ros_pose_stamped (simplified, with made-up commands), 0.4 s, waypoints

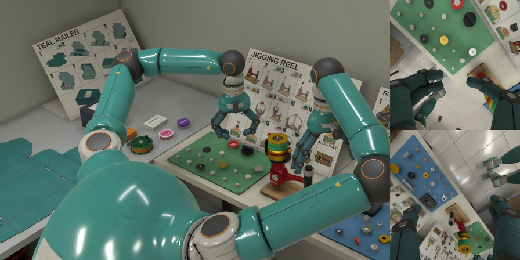R 482 -156 255, 1 1 -100, -90 43 0, 126, tips 0 -75 146, 12 74 147, -12 74 147. L 515 204 152, 0 0 -100, 79 -61 0, 38, tips 0 28 130, 12 -27 131, -12 -27 131. Base. Camera -537 -1011 1153, 51 69 -52, 77 -63 -8
right_pose: {position: {x: 0.4821, y: -0.1563, z: 0.2546}, orientation: {x: -0.534, y: 0.846, z: 0.001, w: 0.004}}
right_gripper: {position: 0.1261}
right_thumb: {thumb_x: 0.0000, thumb_y: -0.0749, thumb_z: 0.1456}
right_index: {index_x: 0.0115, index_y: 0.0736, index_z: 0.1467}
right_middle: {middle_x: -0.0115, middle_y: 0.0736, middle_z: 0.1467}
left_pose: {position: {x: 0.5151, y: 0.2036, z: 0.1521}, orientation: {x: 0.898, y: 0.441, z: 0.001, w: 0.002}}
left_gripper: {position: 0.0379}
left_thumb: {thumb_x: 0.0000, thumb_y: 0.0280, thumb_z: 0.1298}
left_index: {index_x: 0.0115, index_y: -0.0270, index_z: 0.1309}
left_middle: {middle_x: -0.0115, middle_y: -0.0270, middle_z: 0.1308}
base: {forward: 0.0000, left: 0.0000, turn_left: 0.000}

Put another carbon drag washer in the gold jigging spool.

right_pose: {position: {x: 0.4822, y: -0.1565, z: 0.2541}, orientation: {x: -0.534, y: 0.846, z: 0.000, w: 0.003}}
left_pose: {position: {x: 0.4692, y: 0.3213, z: 0.0537}, orientation: {x: 0.898, y: 0.441, z: -0.001, w: 0.000}}
left_gripper: {position: 0.0382}
left_thumb: {thumb_x: 0.0000, thumb_y: 0.0282, thumb_z: 0.1299}
left_index: {index_x: 0.0115, index_y: -0.0271, index_z: 0.1309}
left_middle: {middle_x: -0.0115, middle_y: -0.0271, middle_z: 0.1307}
base: {forward: 0.0001, left: 0.0000, turn_left: 0.000}
